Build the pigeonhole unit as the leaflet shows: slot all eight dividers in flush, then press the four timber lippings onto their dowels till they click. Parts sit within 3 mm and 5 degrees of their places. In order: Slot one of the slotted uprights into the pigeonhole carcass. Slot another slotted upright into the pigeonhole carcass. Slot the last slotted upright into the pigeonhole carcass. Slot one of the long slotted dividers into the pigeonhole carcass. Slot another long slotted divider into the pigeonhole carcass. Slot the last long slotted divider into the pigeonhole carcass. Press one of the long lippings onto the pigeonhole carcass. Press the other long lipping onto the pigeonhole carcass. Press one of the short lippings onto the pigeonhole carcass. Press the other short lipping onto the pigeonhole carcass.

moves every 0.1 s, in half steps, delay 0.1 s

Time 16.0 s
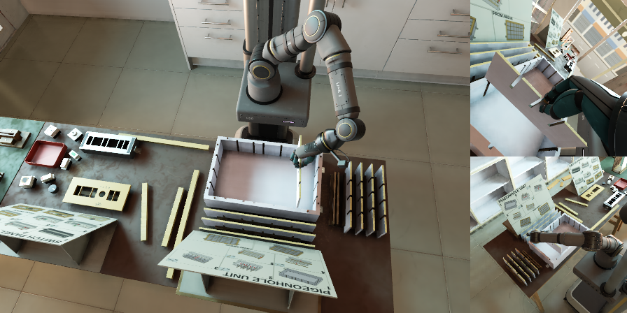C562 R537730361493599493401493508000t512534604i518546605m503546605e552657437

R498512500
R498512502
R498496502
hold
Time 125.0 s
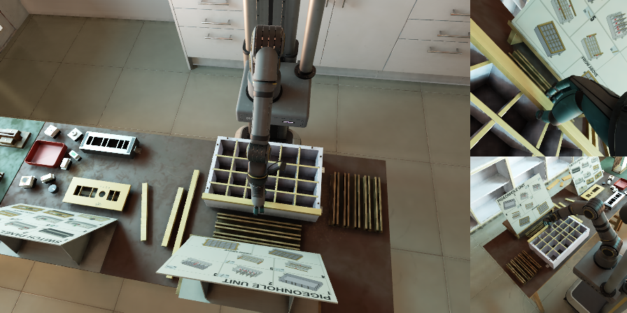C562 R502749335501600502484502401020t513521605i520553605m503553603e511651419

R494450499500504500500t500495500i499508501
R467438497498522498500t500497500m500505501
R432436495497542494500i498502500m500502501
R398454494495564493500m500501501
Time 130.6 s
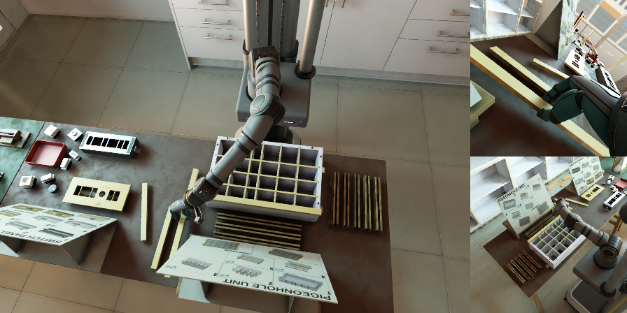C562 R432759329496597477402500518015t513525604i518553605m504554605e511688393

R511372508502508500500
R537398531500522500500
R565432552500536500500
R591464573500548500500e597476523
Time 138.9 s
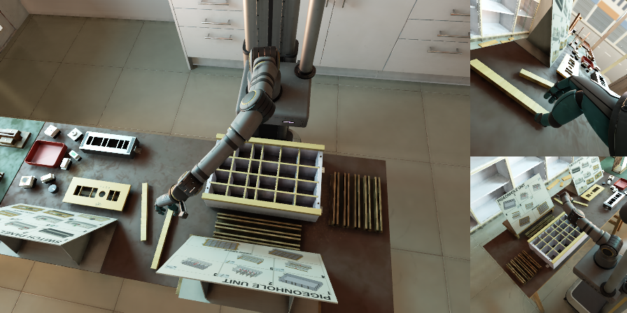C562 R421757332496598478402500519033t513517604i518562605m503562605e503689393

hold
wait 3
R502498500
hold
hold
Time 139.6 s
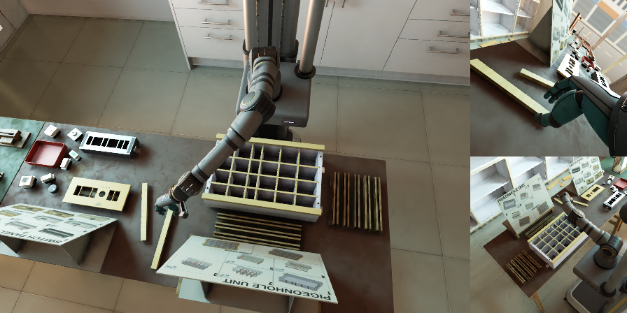C562 R421757332496597478402500519033t513517604i518562605m503562605e503689393

hold
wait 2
R502500500 B500499500
R506500499 B500497500
R510500498 B500495500
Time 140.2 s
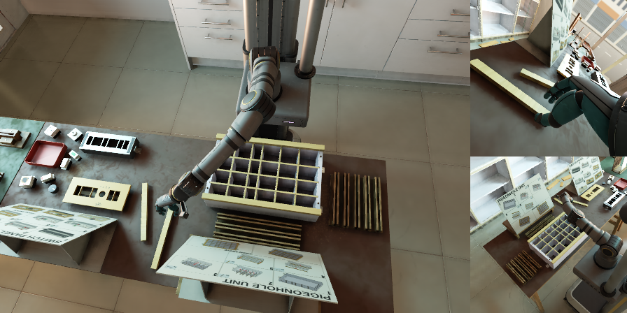C562 R422757332496597478402500519033t513517604i518562605m503562605e503689393

R512498498 B500494500
R516498497 B500493500
R520498497 B500491500
R524500496 B500490500
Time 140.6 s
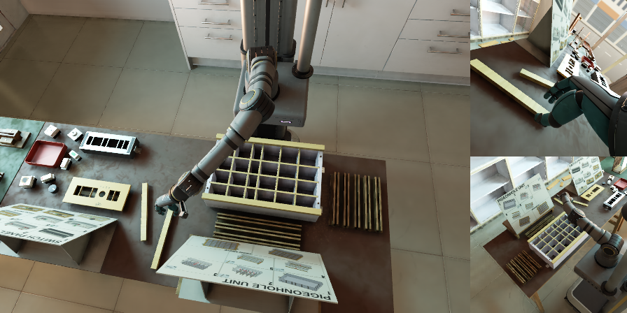C562 R421757332496597478402500519033t513517604i518562605m503562605e502688393

R526500496 B500489500
R530500495e528502498 B500488500
R534498495 B500486500
R534500495 B500485500
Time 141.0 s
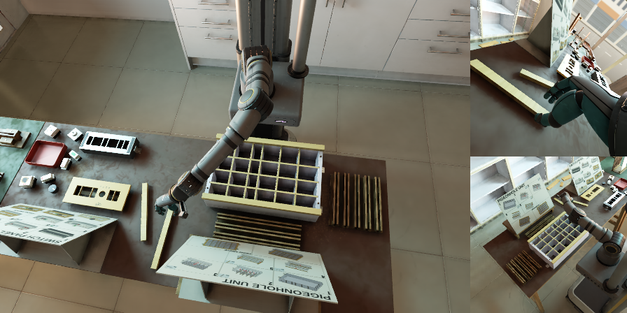C562 R421757332496597478402500519033t513517604i518562605m503562605e501688394

R536500494 B500485500
R539500492 B500485500
R541498493 B500484500
R541498491 B500483500
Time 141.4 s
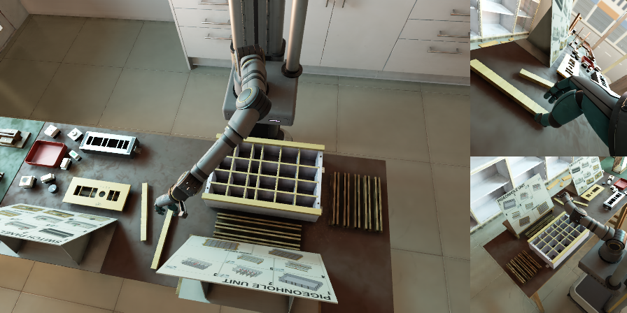C562 R421757332496597478402500519033t513517604i518562605m503562605e500688395

R541500493 B500483500
R541500493 B500483500
R543500493 B500483500
R541498491 B500483500
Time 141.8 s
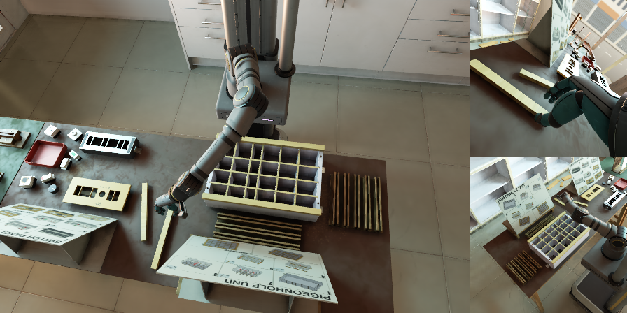C562 R421757332496597478402500519033t513517604i518562605m503562605e497687397

R540500494 B500484500
R540500494 B500485501
R538500494 B500485501
R537498492 B500485500
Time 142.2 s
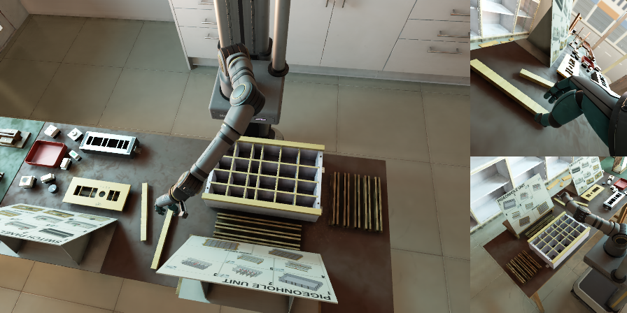C562 R421757332496597478402500519033t513517604i518562605m503562605e495687399

R534500495 B500486500
R532500495 B500488500
R530500495 B500489500
R528498496 B500490500
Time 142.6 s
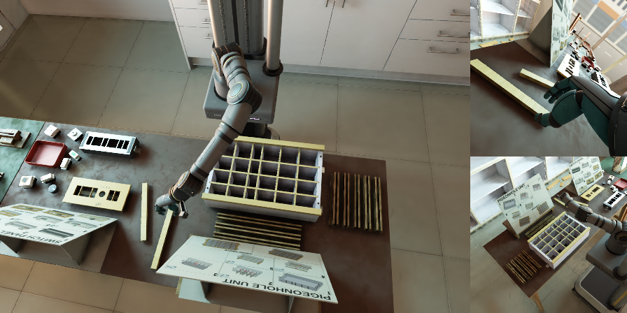C562 R421757332496597478402500519033t513517604i518562605m503562605e493687401

R522500497 B500491500
R520500497 B500492500
R516500498 B500493500
R512498498 B500495500
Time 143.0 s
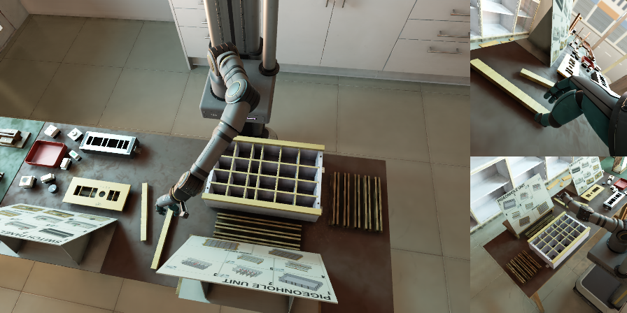C562 R422757332496597478402500519033t513517604i518562605m503562605e491687402

R508498499 B500497500
hold
hold
hold
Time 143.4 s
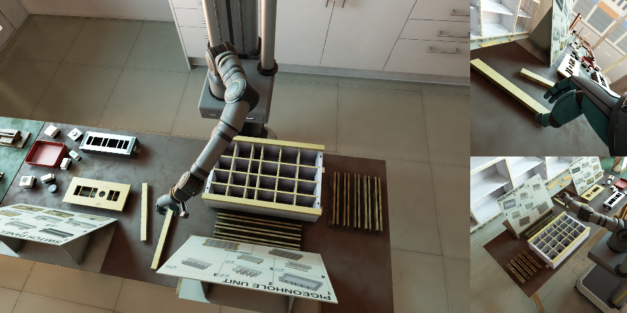C562 R422757332496597478402500519033t513517604i518562605m503562605e491687402

R500500500
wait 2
R492502485498500500500
R483506468496500501500
R471512446494500501500
R465518433492500501500
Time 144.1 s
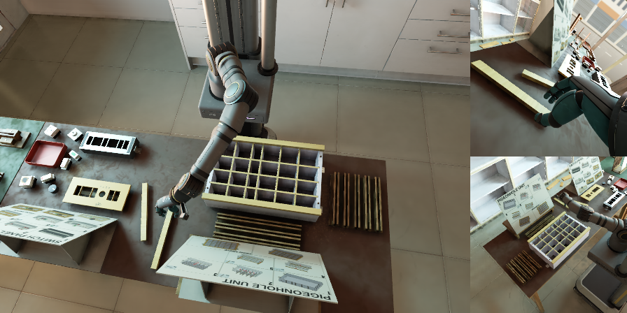C562 R421757329496597477402500519033t513517604i518562605m503562605e487690401

R464526425490500502500
R467532430490500502500
R476542451
R486546474t500503500i500498500m500498500
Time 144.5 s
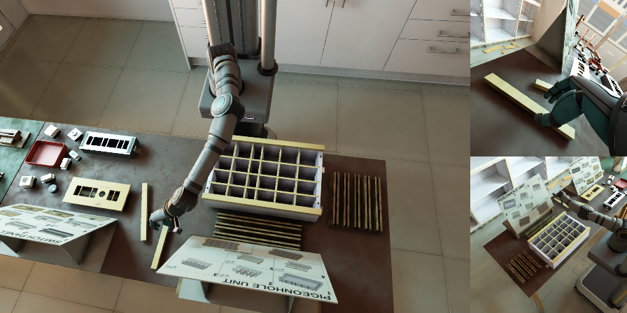C562 R415762317495596473402500519033t513517604i518562605m503562605e474702397

R494536491t500505500i500495500m500496500
Rm500496500
R500508500t500504500i500495500m500496500
R500504500t500504500i500495500m500496500
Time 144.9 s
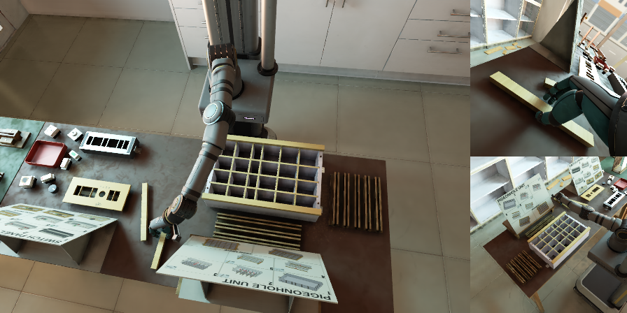C562 R414767315495596472402500519024t513521604i518558605m503558605e471706397

Ri500495500m500496500
R498502500t500504500i500495500m500496500
R498502500t500499500i501500500m500496500
Rt500501500i500499500m501500500
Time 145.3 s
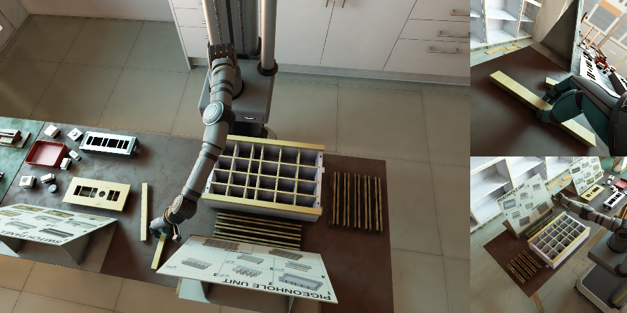C562 R414768315495596471402500519018t513523605i518553606m503554605e471706397

Rt500505499i500496499m501500500
Rt501511497i499493498m500499499
Rt501513496i499491497m500497498
hold
R498486500m500496499
R498462500
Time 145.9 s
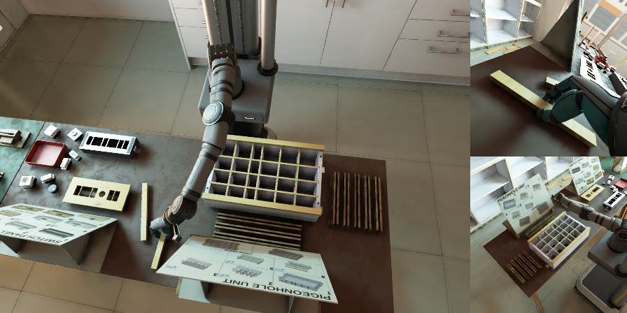C562 R414768315495596472402500519015t513525604i517553605m503554604e471706397

R500426500
R500394500
R503372506
R508364513
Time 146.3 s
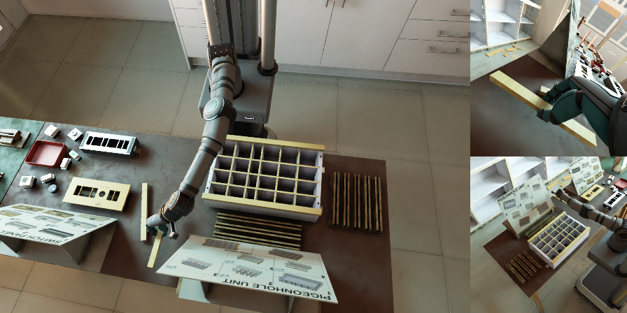C562 R414753315495596471402500519015t513525604i517553605m503553605e473698398

R523382533
R548420563
R571458590e624412553
R584484606
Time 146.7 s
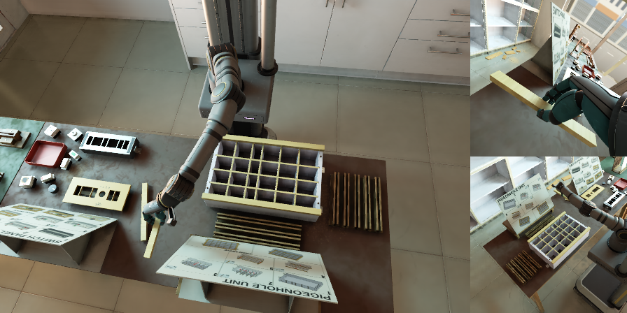C562 R421737323495596471402500519015t513525604i517553605m503553605e486682403

R587496614
R587500616
R587502616502500500500
R587502616
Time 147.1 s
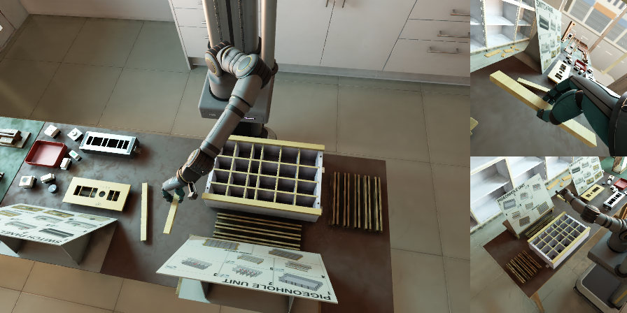C562 R435737342495595471402500518015t513525604i517553605m503553605e505671417

R587502614
R587500614
R586500612502500500500
R586502612
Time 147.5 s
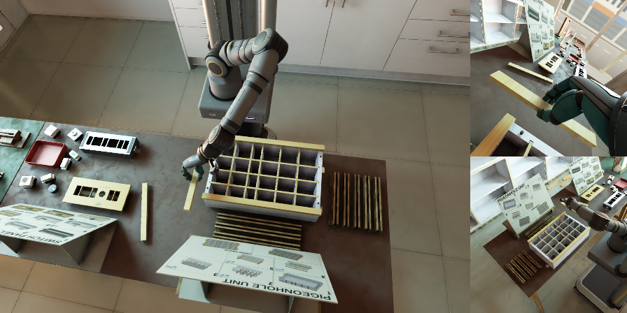C562 R450737361495596471402500518015t513525604i517553605m503553605e516665435

R572514596
R549534565
R526538534
R510528513
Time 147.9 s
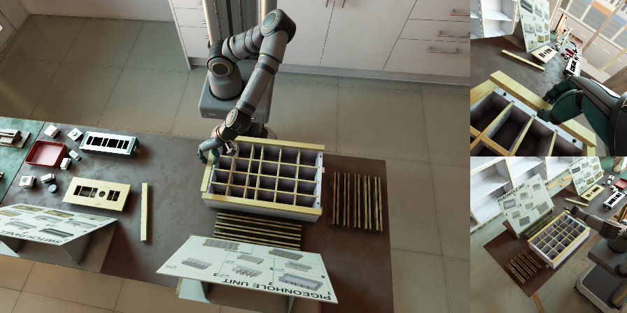C562 R460741374495596471402500518015t513525604i517553605m503553605e522664448

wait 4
R498500500
hold
R496504499
R494510499498500502500
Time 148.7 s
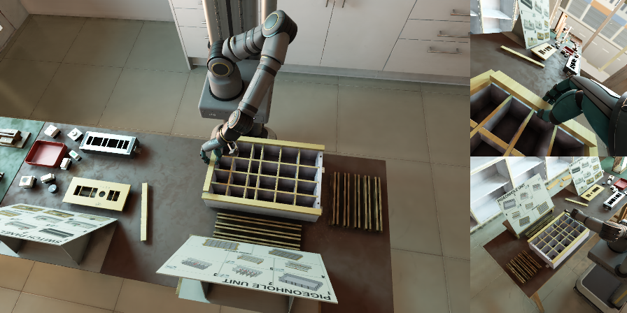C562 R461742374495596471402500518015t513525604i517553605m503553605e522665448

R494514499
R496514499
R498512498
R498512498
